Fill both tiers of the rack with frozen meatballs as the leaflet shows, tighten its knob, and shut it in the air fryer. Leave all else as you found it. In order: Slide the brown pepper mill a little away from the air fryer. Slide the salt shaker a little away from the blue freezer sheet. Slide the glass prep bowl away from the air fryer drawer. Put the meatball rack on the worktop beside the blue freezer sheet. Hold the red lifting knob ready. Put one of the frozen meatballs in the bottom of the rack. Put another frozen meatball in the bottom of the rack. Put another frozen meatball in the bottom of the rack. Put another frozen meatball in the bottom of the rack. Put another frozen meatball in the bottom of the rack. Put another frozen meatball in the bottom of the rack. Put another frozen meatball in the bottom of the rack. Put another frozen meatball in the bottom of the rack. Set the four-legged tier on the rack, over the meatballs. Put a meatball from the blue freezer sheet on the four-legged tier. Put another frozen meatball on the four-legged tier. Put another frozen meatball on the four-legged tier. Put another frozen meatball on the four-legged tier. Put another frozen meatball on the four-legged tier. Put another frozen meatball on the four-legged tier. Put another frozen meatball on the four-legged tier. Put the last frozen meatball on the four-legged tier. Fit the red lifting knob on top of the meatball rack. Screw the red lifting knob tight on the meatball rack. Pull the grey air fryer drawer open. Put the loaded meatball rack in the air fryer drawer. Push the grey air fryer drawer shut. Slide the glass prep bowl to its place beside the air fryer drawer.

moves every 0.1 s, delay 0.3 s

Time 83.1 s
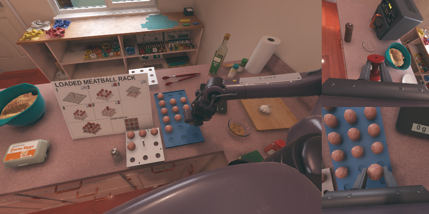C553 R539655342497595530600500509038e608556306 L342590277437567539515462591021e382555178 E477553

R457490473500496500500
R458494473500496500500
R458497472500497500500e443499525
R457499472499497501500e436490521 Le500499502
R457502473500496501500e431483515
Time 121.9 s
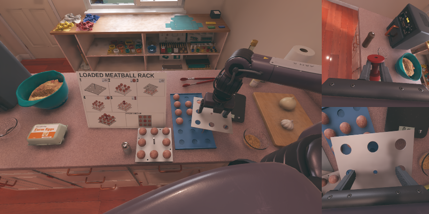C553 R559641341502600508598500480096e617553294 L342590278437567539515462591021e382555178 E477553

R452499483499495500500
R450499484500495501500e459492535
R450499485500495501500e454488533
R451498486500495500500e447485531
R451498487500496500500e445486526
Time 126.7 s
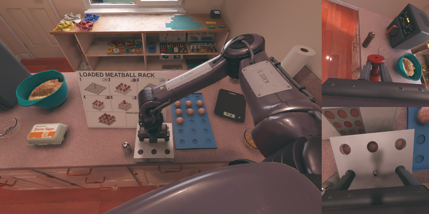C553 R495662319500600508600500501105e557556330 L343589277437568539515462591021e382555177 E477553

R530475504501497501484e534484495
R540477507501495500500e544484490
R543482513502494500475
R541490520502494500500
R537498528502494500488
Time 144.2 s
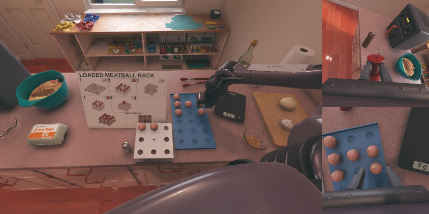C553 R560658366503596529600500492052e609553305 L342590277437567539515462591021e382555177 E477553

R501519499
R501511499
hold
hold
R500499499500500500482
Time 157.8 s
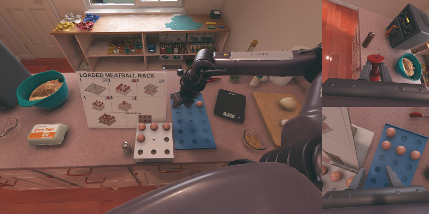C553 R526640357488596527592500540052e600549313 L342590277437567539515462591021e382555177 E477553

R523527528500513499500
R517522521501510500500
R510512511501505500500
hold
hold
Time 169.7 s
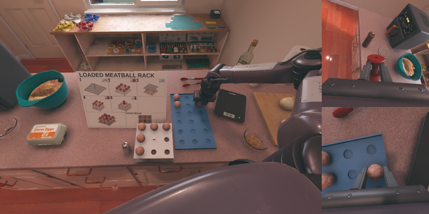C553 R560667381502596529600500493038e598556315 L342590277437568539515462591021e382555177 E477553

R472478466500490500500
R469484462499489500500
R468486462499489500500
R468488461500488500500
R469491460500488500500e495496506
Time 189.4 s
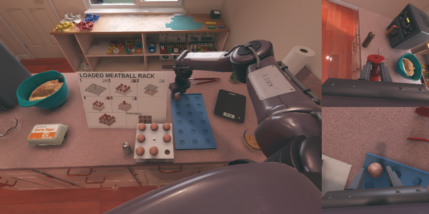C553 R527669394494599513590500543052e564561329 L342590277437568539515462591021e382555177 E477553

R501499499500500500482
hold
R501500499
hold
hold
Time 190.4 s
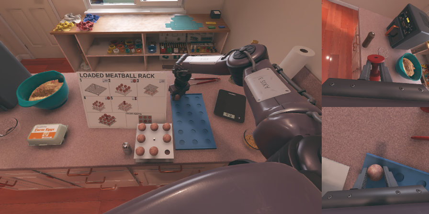C553 R526672394494599514590500543038e563563329 L342590277437568539515462591021e382555177 E477553

R511464478501497501500
R518473467500495501500
R521483458500494501500
R521487454501493501500
R518488453501492501500
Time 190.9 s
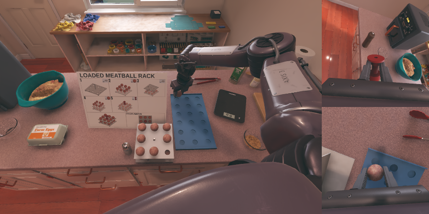C553 R529658389493599515589500545038e575553326 L343591277437568539515462591021e383555176 E477553

R514489452501492502500
R509489451501492502500
R501491450501492501500
R495492450502492501500
R492493450502492502500
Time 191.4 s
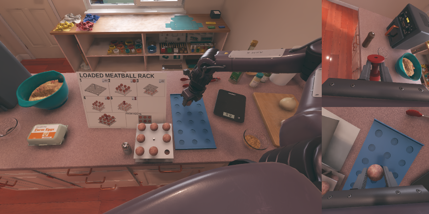C553 R538650365488598516582500557038e600549313 L342590277437567539515462591021e382555177 E477553

R489493450501492502500
R484495451501491501500
R479497454501491501500
R473499457501492502500
R468500460501493502500
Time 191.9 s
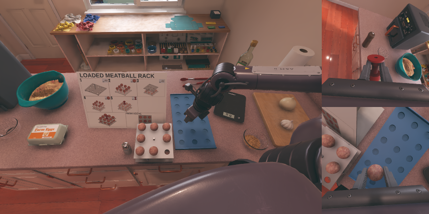C553 R535646338483597517573500569038e612552301 L342590277437567539515462591021e382555177 E477553

R464501462501493502500e469496535
R464501464501493502500
R469501470502494501500
R476500476501495501500
R488500486
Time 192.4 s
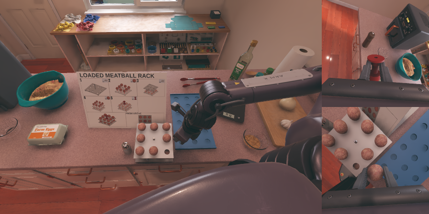C553 R519645315478596517562500579038e604551310 L342590278437567539515462591021e382555178 E477553

R498500495
hold
hold
hold
hold
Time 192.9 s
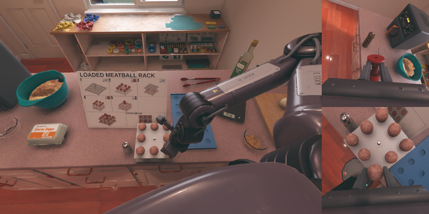C553 R509645304476596517556500583038e590551321 L342590277437568539515462591021e383555178 E477553

R501507500 L511503503501499495500
R502515500 L524507506502498490500
R502519500 L534510510502498486500
R502519500 L539511512502497484500
R502518500 L541512513502497482500
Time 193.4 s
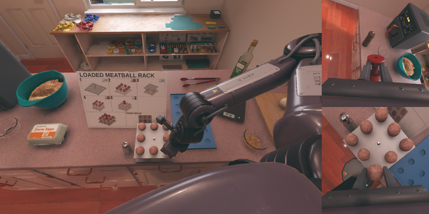C553 R509647305476596516556500583038e590552321 L344591278439569539514461591021e382555179 E477553

R502516500500500500514e496506501 L541513512503497482500
R501509499e496502502 L541513512503497482500
R501500498 L541512512503498482500
R501487499 L541512512503498482500
R500474500500499500500 L541511513503497482500
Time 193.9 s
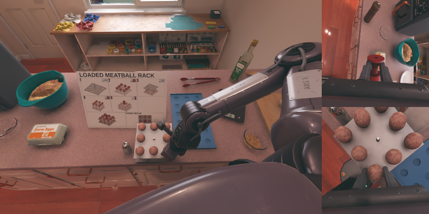C553 R509657305476596517556500583038e589557321 L364597285460583540496455589021e378550186 E477553

R494464502500496501500 L541511513503497482500
R487460505499493501500 L541511513503497482500
R480465507497488502500 L541511512503497482500
R473472510496485502500e491483504 L541510512504497482500e500498506
R471476511496484503500e486484506 L541510513504498482500e500498505
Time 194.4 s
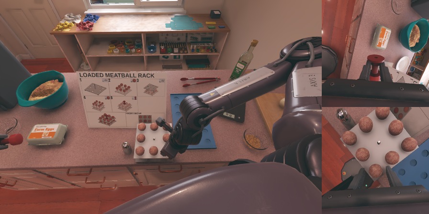C553 R508648305475595516554500584052e590552321 L386605292488589543475455586021e377549191 E477553

R471476511496483503503 L540509514504498482500
R471476511496483503500 L540510512503497482500
R471476510496483503500 L541509512503497482500
R472476510497483503500 L541509513503497482500
R472476510497484503500 L540509513504497482500
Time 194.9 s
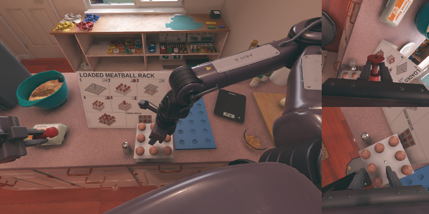C553 R494632311468595501528508596052e585543322 L408611300515586548456462581021e376548195 E477553

R472476511496484503500 L539508513504497482500
R472475511496484503500 L539508513504497482500
R472475510496484503500 L539508513504497483500e498505519
R474477510496484503500 L539508513504497483500e498507522
R478480509497486503500 L539508513503496482500e499509523
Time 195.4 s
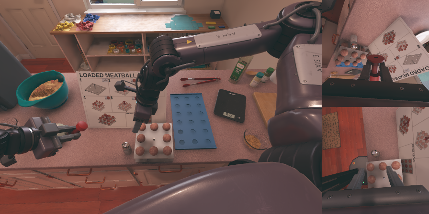C553 R477619317466593484496516599055e574538326 L430617307540574554440476576021e375551201 E477553

R484484506498490502500 L537508513503496482500
R492490502499494502500 L532506511503497485500
R499497500 L526505508503498489500
L515502504502499494500
L505500501
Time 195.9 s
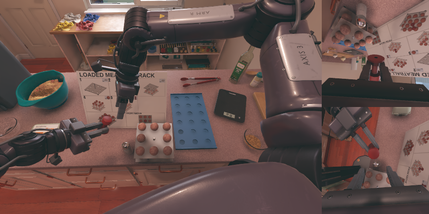C553 R464607322468589469469521593055e560532327 L452621315559554561431495572021e375555212 E477553

hold
hold
hold
hold
R501499499
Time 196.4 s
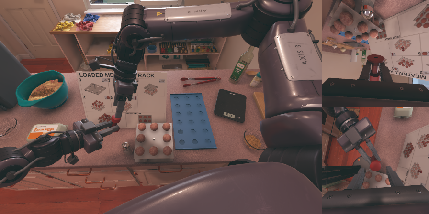C553 R463606322468589468467521592055e559532327 L459623317563545563429501570021e375559217 E477553

L501500500
hold
hold
hold
R500508497500500499500
R498516495500500498500
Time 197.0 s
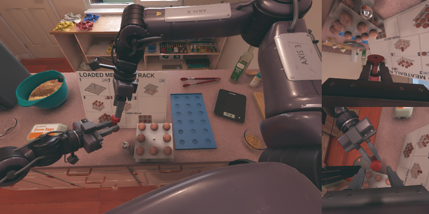C553 R463606322468589468467521592055e559532327 L458623318563546563429500570021e375559217 E477553

R496518494 L500499499
R496516495
R497514495 L501499499
R498512494
R499506496
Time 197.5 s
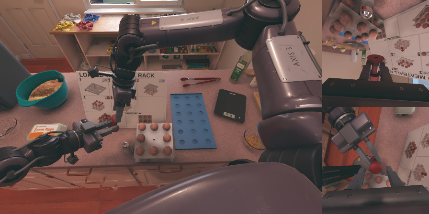C553 R461613321469590468468522592055e556534328 L458623318563546563429500570021e375559217 E477553

R501501498
hold
R502500499500500500460
R501500499500500500460
R501499499500500500460
hold
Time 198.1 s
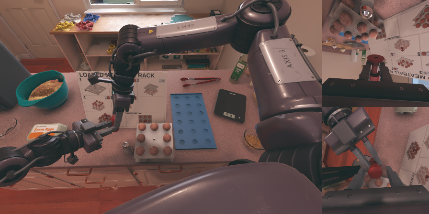C553 R460617319469590468468522592055e555537328 L458623318563546563429500570021e375559217 E477553

hold
hold
R502500500500500500460
hold
hold
hold
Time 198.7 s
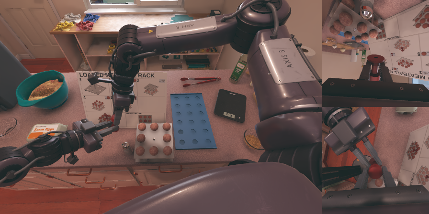C553 R460617319469590468468522592033e555537328 L458623318563546563429500570021e375559217 E477553

hold
hold
hold
L501499499501500500524
hold
R501499499
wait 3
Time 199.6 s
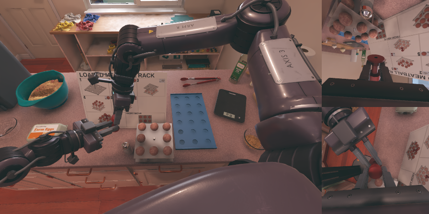C553 R460617319470590468468522592032e555537328 L458623318563545563429500570026e375559217 E477553

L497497495
L490491488
L484485479
L481481471499500501500
R504501498501497500500 L491492472
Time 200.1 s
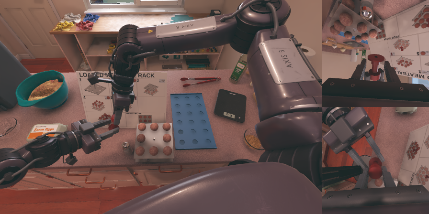C553 R460617319470590468468522592032e554537328 L457622316563545563429500570045e375559215 E477553

R510503498503493500500e499494499 L511514478498500502500
R515506500505489499500 L524532485496500503500
R519509501507486498500 L526538488496500504500
R521510500507484498500 L524539487497500504500e500513524
R521509498507483498500 L524539485498499503500e502516526
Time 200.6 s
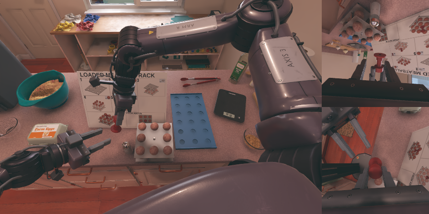C553 R463618319472591469461519590032e555536329 L454622304561548562429500570045e376557201 E477553

R521508497508484498500 L523539485498499503500e503519526
R520509497508484499500 L521540486497500503500e505521527
R520509498507483499500 L517537489
R521509500507484498500 L513531493498500502500
R520508500508484498500 L508520496
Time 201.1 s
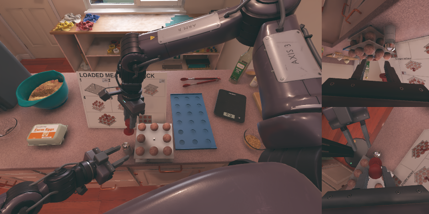C553 R473624318484596475436509576032e555531327 L467644297558555560428500570045e376565213 E477553

R520509499508484498500 L503509498
R520509498507484498500
R520509498507483498500 L501499498
R520509499508483498500
R520508500508484498500
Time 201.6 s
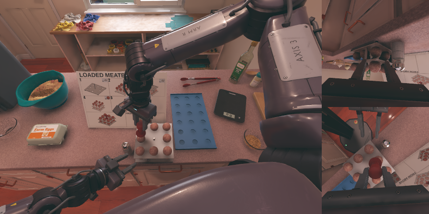C553 R483629318493599486415502553032e556528326 L471656294557558558428500570045e378573221 E477553

R518509500507486498500
R515512499505488499500e497497499
R510514499504491499500e495501501
R504513499
R502510499
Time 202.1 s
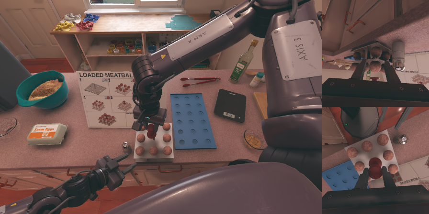C553 R493635319499600498403500526032e557525325 L471656294557558558428500570045e378573221 E477553

R501504499
hold
hold
hold
R500505500 L504504502500497500500
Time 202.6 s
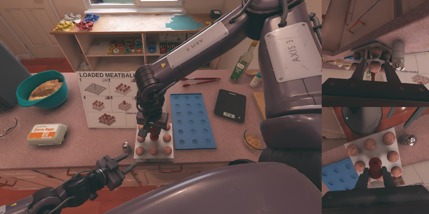C553 R495640318500600501402500520032e555527326 L471656294557558558428500570045e378573221 E477553

R499510500499500500500 L507508506500494500500
R499510500 L509510507500492500500
R500507500 L509511507500492500500
R501506500 L509510506500493500500
R502506498 L508509505500493500489
R502506498 L505505502
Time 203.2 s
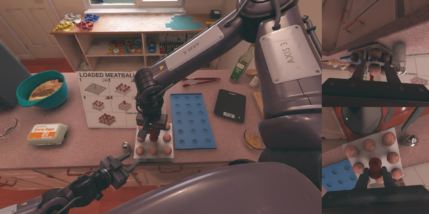C553 R494643319500600500402500520032e554529326 L474659297552558562423500564045e380578224 E477553

R501506499
hold
R500501499
hold
hold
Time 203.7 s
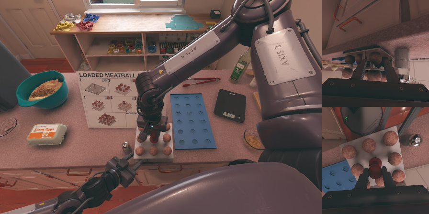C553 R495647319500600500402500520032e552531327 L476663299546558567418500557038e383584227 E477553

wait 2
R500500499500521501500
R500500499500543501500
R500500499500550500500
R500500499500550500500e506510503
R500500500500550500500
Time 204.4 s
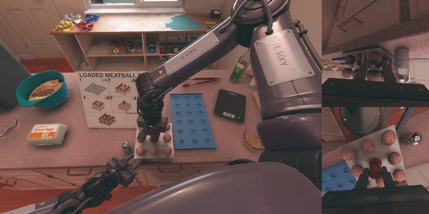C553 R495647319500600500406500533032e553532328 L476663299546558567418500557034e384584227 E477553

R500500500501551500500
R500500500501551500500
R500500500500550500500
R500499500501550500500e503509501
R500499500501550500500
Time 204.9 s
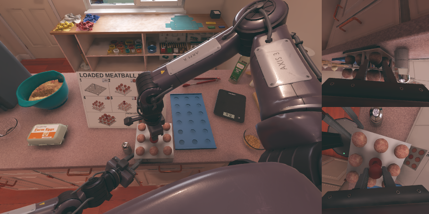C553 R495648319500600500472500596032e557539329 L476664299546558567418500557034e383584227 E477553

R500499500501550500500
R500499500501550500500
R500499500501550500500e502507501
R500499500500550500500
R500499500500551500500
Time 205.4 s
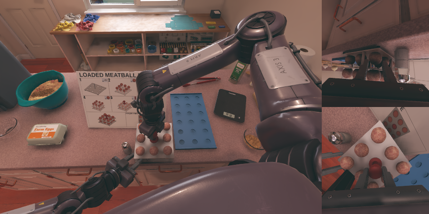C553 R495647319500600500563500578032e560545329 L476663299546558567418500557034e383584227 E477553

R500499500500551500500
R500499500500550500500e500507500 Le500500502
R500499500500550500500e499503500 Le500500502
R500499500500550500500e497497500 Le500500501
R500499500500550500500
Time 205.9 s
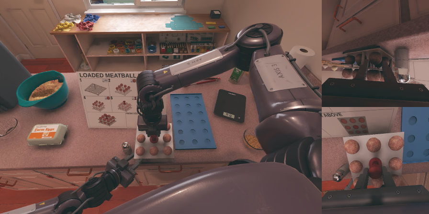C553 R494648319500600500600500493032e562551330 L476664299546558567418500557034e384584227 E477553

R501499500500550500500e500504500 Le500500500
R501499500500550500500e497497500 Le500500500
R501499500500550500500
R501499500500550500500e500503500 Le500500500
R501499500500550500500e498498500 Le500500500
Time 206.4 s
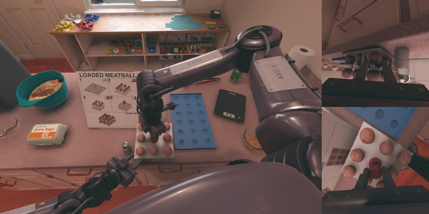C553 R494647319500600500552500414032e562551330 L476663299546558567418500557034e383584227 E477553

R501499500500550500500e498496500
R501499500500550500500
R501499500500547500514
R501499499500529500500e501503500
R501499499500510500500
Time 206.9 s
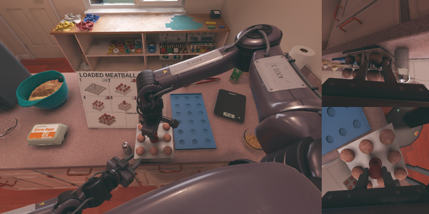C553 R494647319500600500460500408032e562551330 L476663299546558567418500557034e384584227 E477553

hold
hold
hold
R501501498500496500500
R500501498500478500500
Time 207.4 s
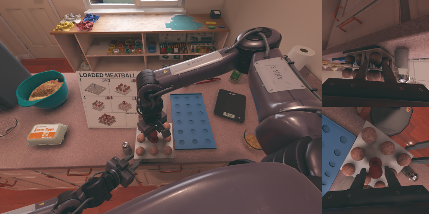C553 R494647319500600500424500435046e562552330 L476663299547558567418500557034e384584227 E477553

R500500499500459500500
R501499500500450500500e495491500
R501499499500448500500
R501499499500448500500e495490500
R501499499500448500500
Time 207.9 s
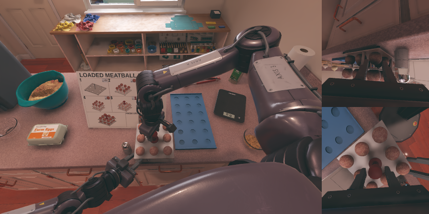C553 R494648319500600500457500410046e561551330 L477663299547558567418500557034e384584227 E477553

R501499499500448500500e496489500
R500499499500448500500
R500500499500448500500
R501500499500449500500e494489499
R501499499500449500500
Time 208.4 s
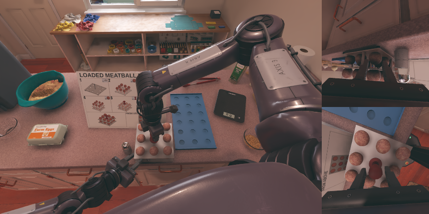C553 R495648319500600500553500415046e559546330 L476663299546558567418500557034e384584227 E477553

R500499499500448500500
R501499499500448500500e493487498
R501499499500448500500
R500499499500448501500
R501499499500449501500
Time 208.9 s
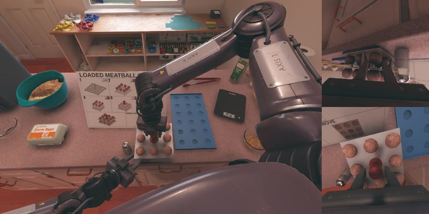C553 R494648319501600500600499497046e556540329 L477663299546558567418500557034e384584227 E477553

R502500499500449500500
R501500499500448500500e495497499
R500499499500448500500e498500500
R500499500500449500500e501503501
R501499500500449500500
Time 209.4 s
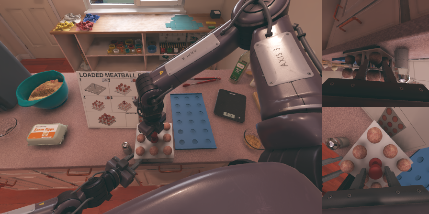C553 R495648319500600500557500582046e554534328 L476663299546558567418500557034e383584227 E477553

R501500499500448500500e501503501
R500499499500448500500
R501500499500448500500e499499500
R501500499500449500500e499500500
R501499499500449500500
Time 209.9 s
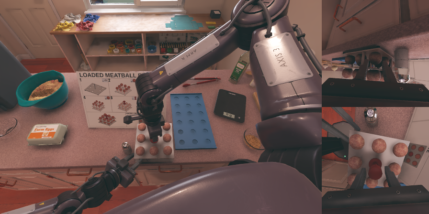C553 R494648319500600500462500593046e554534328 L477663299547558567418500557034e384584227 E477553

R501499499500448500500
R501499499500452500500
R501499499500470500500
R501499499
R501500499
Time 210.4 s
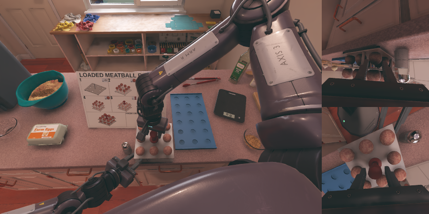C553 R494648319500600500402500520046e552531327 L476663299546558567418500557034e383584227 E477553

R501500499500500500460
R501500499500500500460
R501499499500500500460
hold
R501499499500500500460
R500500499
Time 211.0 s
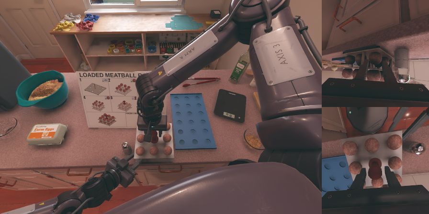C553 R494648319500600500400500502046e551530327 L477663299547558567418500557034e384584227 E477553

hold
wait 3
R500500499500522500500
R500500499500544500500
R500500499500552501500
R500500499500552501500
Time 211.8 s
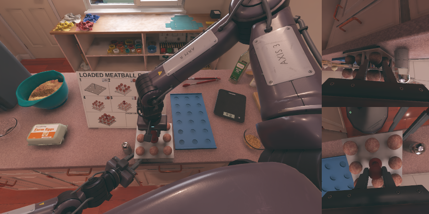C553 R494648319500600500400500507032e551530327 L476663299546558567418500557034e383584227 E477553

R500500499500552500500e505511503
R500500499500552500500
R500499499500552501500
R500499499500552500500
R500499499500551500500
